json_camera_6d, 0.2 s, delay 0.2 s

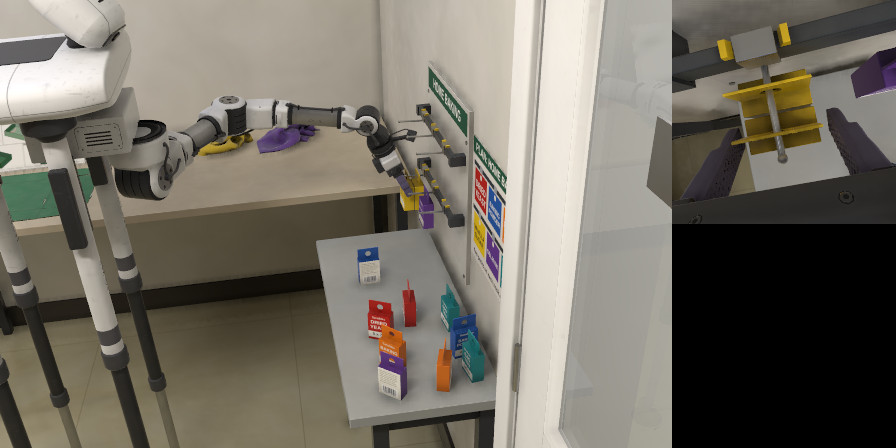R 193 -107 2009, 49 74 47, 11 48 -87, 74. Base. Camera 1093, -7 -87 -48
{"arm": {"position": [0.193, -0.107, 2.009], "rotation": [0.863, -0.481, -0.151, 0.113, 0.477, -0.872], "gripper": 0.074}, "base": [0.000, 0.000, 0.000]}

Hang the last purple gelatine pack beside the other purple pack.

{"arm": {"position": [0.160, -0.102, 1.996], "rotation": [0.867, -0.483, -0.125, 0.130, 0.461, -0.878], "gripper": 0.074}, "base": [0.000, 0.000, 0.000]}
